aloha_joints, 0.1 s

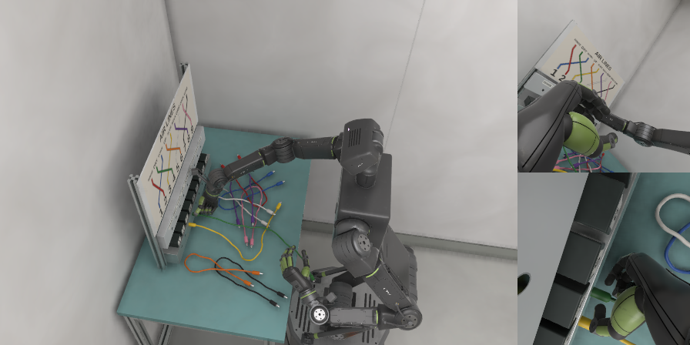R joints 67 12 -75 51 -116 61 -38, 666 -33 42, 38 73 -57, 4 -63 -78, 19, tips 17 23 107, 17 70 108, 6 44 72, -10 40 63, -22 39 57. L joints -48 14 29 135 143 -62 -31, 211 182 251, 8 -99 7, -86 -11 -51, 29, tips 15 -25 125, 21 -69 125, 4 -69 125, -12 -69 122, -27 -71 109. Torso joints 454. Base. Camera 154 1072 1746, 13 -63 -77, -98 -19 -2
[-0.837, 0.245, 0.505, 2.350, 2.488, -1.082, -0.547, 0.30, 0.015, -0.025, 0.125, 0.021, -0.069, 0.125, 0.004, -0.069, 0.125, -0.012, -0.069, 0.122, -0.027, -0.071, 0.109, 1.165, 0.210, -1.305, 0.890, -2.033, 1.058, -0.656, 0.19, 0.017, 0.023, 0.107, 0.017, 0.070, 0.108, 0.006, 0.044, 0.072, -0.010, 0.040, 0.063, -0.022, 0.039, 0.057, 0.454, 0.000, 0.000, 0.000]

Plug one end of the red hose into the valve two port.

[-0.837, 0.245, 0.505, 2.350, 2.488, -1.082, -0.547, 0.30, 0.015, -0.025, 0.125, 0.021, -0.069, 0.126, 0.004, -0.069, 0.125, -0.012, -0.069, 0.122, -0.027, -0.071, 0.109, 1.165, 0.210, -1.305, 0.890, -2.033, 1.058, -0.656, 0.18, 0.017, 0.024, 0.107, 0.017, 0.070, 0.108, 0.006, 0.044, 0.074, -0.010, 0.040, 0.065, -0.021, 0.039, 0.059, 0.454, 0.000, 0.000, 0.000]
